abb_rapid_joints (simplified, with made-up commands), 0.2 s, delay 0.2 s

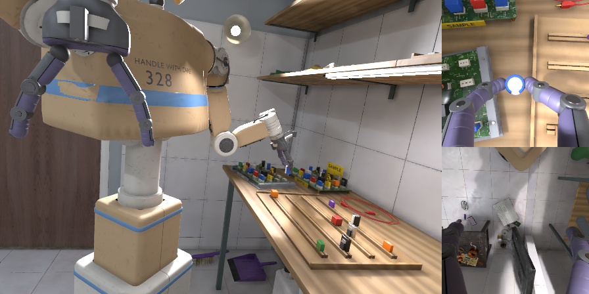R joints 150 59 -121 143 -81 34 129, 241 -342 1139, 0 0 -100, 77 64 0, 126, tips 0 -74 146, 0 74 147. L joints 5 9 45 113 68 -94 23, 257 616 924, 38 35 -85, 69 -72 1, 19, tips 0 18 146, 0 -18 146. Torso joints 591. Base. Camera 546 -554 1204, -47 86 -19, 86 49 11
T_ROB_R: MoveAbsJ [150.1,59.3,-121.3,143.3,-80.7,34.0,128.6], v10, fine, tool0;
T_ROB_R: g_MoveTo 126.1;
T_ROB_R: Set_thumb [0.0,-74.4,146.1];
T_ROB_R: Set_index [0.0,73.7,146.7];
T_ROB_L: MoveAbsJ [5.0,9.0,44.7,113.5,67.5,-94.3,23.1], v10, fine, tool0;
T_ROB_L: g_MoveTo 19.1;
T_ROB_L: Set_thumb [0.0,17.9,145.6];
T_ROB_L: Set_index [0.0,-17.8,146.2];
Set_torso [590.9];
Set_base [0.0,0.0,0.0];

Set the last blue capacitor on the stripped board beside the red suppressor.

T_ROB_R: MoveAbsJ [150.2,59.2,-121.2,143.3,-80.8,34.1,128.6], v10, fine, tool0;
T_ROB_R: Set_index [0.0,73.6,146.8];
T_ROB_L: MoveAbsJ [10.3,12.4,68.6,107.5,64.0,-97.9,4.7], v500, fine, tool0;
T_ROB_L: g_MoveTo 4.3;
T_ROB_L: Set_thumb [0.0,3.1,139.6];
T_ROB_L: Set_index [0.0,4.1,136.2];
Set_base [-0.1,-0.1,0.0];
